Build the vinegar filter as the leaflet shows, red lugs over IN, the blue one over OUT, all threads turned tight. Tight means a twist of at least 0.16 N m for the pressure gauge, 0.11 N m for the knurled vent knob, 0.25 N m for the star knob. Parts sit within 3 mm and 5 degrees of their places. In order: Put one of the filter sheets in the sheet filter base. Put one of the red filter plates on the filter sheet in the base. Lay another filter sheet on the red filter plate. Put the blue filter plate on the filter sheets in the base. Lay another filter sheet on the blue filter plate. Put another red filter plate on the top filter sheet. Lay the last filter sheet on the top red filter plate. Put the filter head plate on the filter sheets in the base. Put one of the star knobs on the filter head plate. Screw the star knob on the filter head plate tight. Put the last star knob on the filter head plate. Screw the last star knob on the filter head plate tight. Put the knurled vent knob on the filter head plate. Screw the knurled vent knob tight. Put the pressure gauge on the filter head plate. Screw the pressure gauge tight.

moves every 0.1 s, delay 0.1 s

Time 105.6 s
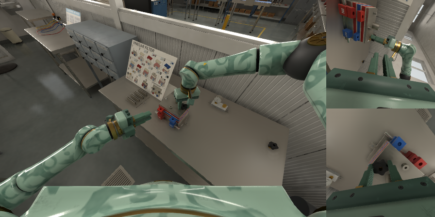C552 R528616342500600500401500490037e581528306 L487594315581518556508402519013e386593240 E500552

R500499500500558500490
R500499500500559500490
R500499500500559500500e500500500
R500499500500559500500
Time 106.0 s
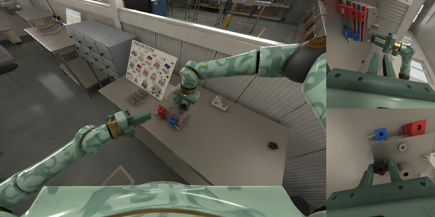C552 R528616342500600500428500569037e582530306 L487594315581518556508402519013e386593240 E500552

R500499500500558500500
R500499500500558500500
R500499500500558500500
R500499500500558500500
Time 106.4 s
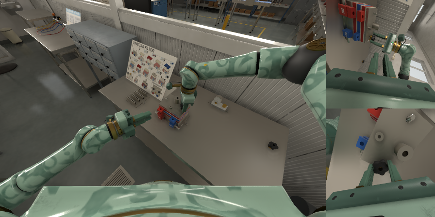C552 R528616342500600500506500600037e583531306 L487594315581518556508402519013e386593240 E500552

R499499500500558500500
R499499500500558500500
R499499500500559500500
R500499500500559500500
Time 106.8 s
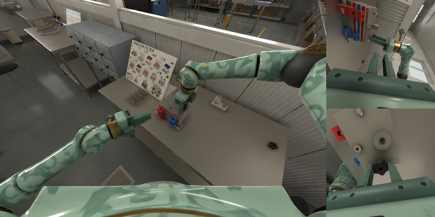C552 R528616342500600500580500560037e584533305 L487594315581518556508402519013e386593240 E500552

R500499500500558500500
R499499500500559500500
R499499500500558500500
R499499500500559500500
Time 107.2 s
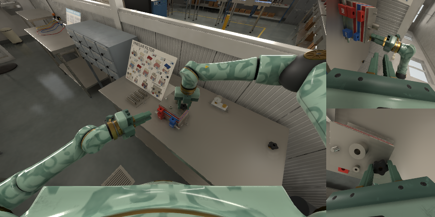C552 R528616342500600500597500478037e585536305 L487594315581518556508402519013e386593240 E500552

R499499500500559500500
R499499500499558500500
R499499500499559500500
R499499500500558500500
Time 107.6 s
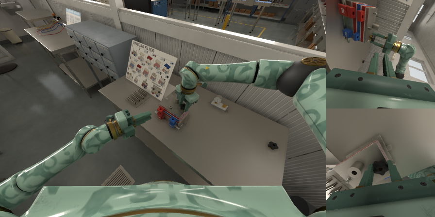C552 R528616342500600500546500411037e586540304 L487594315581518556508402519013e386593240 E500552

R499499500500558500500
R499499500500558500500
R499499500500554500500e501506499
R499499500500534500500
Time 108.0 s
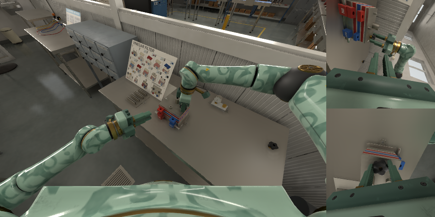C552 R528616342500600500462500408037e587544304 L487594315581518556508402519013e386592240 E500552

hold
hold
hold
hold
R499499500500496500516
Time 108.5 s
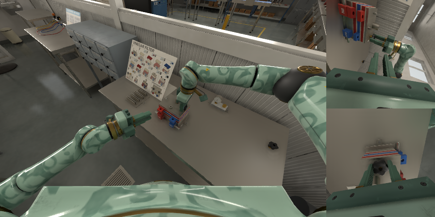C552 R528616342500600500444500417037e587545304 L487594315581518556508402519013e386593240 E500552

R499499500500476500500
R500500499500453500500
R500500499500443500500
R500499499500441500500
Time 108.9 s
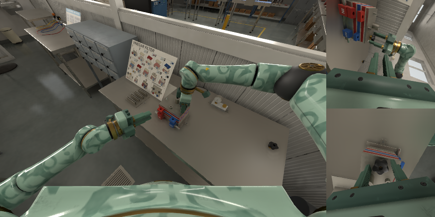C552 R528616342500600500487500401053e587543304 L487594315581518556508402519013e386593240 E500552

R500499500499442500500
R500500500500442500500
R501500499500442500500
R501499499500441500500
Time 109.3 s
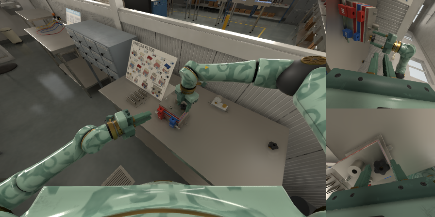C552 R528616342500600500567500426053e586539305 L487594315581518556508402519013e386593240 E500552

R500499500500442501500
R500500500500442500500
R500500500500442500500
R500499499500442500500
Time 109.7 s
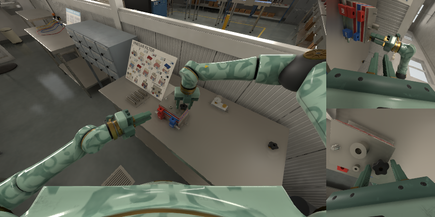C552 R528616342500600500600500503053e585536305 L487594315581518556508402519013e386593240 E500552

R500499499500442501500
R500499500500442500500
R500500500500442500500
R500500500500442500500
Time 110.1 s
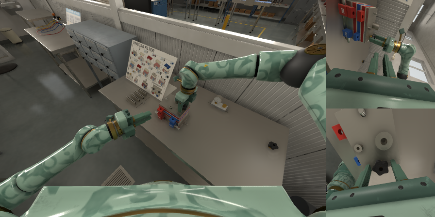C552 R528616342500600500562500578053e584533305 L487594315581518556508402519013e386593240 E500552

R500500499500442500500
R501499499500442500500
R501499500499442500500
R500499500499441501500
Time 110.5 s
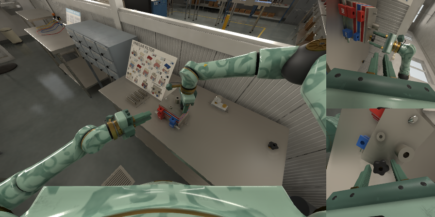C552 R528616342500600500480500598053e583531306 L487594315581518556508402519013e386593240 E500552

R500500500500442501500
R500500499500442500500
R500499499500442500500
R500499500500442500500
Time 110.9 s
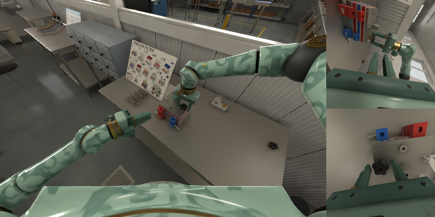C552 R528616342500600500412500548053e582529306 L487594315581518556508402519013e386593240 E500552

R500500500500441500500
R500500500500445500500
R500499499500466500500
R500499499500492500460
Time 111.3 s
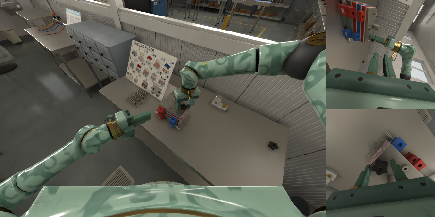C552 R528616342500600500405500470053e581528306 L487594315581518556508402519013e386593240 E500552

R500500500500523500460
R500500500500546500460
R500500500500557500490
R500500500500559500490
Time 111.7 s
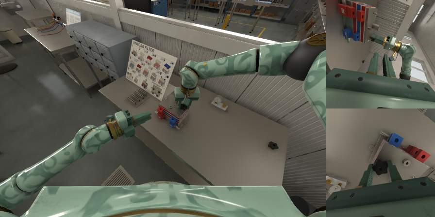C552 R528616342500600500401500510037e581528306 L487594315581518556508402519013e386593240 E500552

R500500500500558500490
R500500500500558500500
R500500500500558500500
R500500500500558500500e500501500
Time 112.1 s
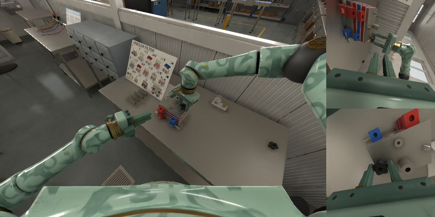C552 R528616342500600500444500583037e582530306 L487594315581518556508402519013e386593240 E500552

R500500500500558500500
R500500500500558500500
R500500500499558500500
R500500500499558500500
